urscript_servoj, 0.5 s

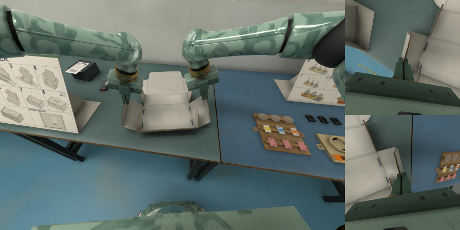R joints 117 21 -112 89 133 -112 101, 538 -162 118, -1 -33 -94, 0 -94 33, 2. L joints 123 21 -120 92 133 -101 96, 534 167 117, 0 32 -95, 0 -95 -32, 2. Torso joints 243. Base. Camera 181 -4 469, 60 -4 -80, -6 -100 0
servoj([2.0342, 0.3682, -1.9525, 1.5491, 2.3247, -1.9597, 1.7612]) # right
rq_move(250) # right
servoj([2.1429, 0.3578, -2.1030, 1.6022, 2.3182, -1.7701, 1.6728]) # left
rq_move(250) # left
set_torso([0.243])
set_base([0.000, 0.000, 0.0000])

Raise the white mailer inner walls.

servoj([1.9506, 0.5683, -1.8574, 1.6373, 2.2063, -1.8205, 1.6178]) # right
rq_move(173) # right
servoj([2.0727, 0.5611, -2.0294, 1.6739, 2.2102, -1.6373, 1.5275]) # left
rq_move(199) # left
set_base([0.000, 0.000, -0.0001])
